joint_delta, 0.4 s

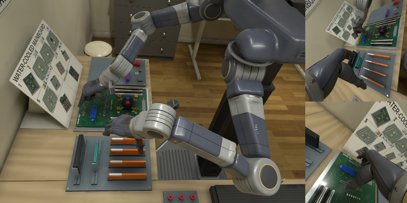R joints 4 65 -88 72 29 -74 78, 558 50 65, 1 0 -100, 100 -3 1, 69, tips 15 -11 123, 16 103 125, 6 43 78, -10 40 66, -22 39 59. L joints 86 62 -72 108 86 -81 -30, 413 310 192, 0 0 -100, -71 70 0, 96, tips 15 12 123, 21 -106 124, 4 -106 125, -13 -107 122, -28 -104 102. Torso joints 607. Base. Camera 424 746 825, -12 -69 -72, -99 6 10

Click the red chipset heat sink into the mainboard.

R506500499508500497500499t500504500i499500500m501501496r500500500l500500500 B500500500
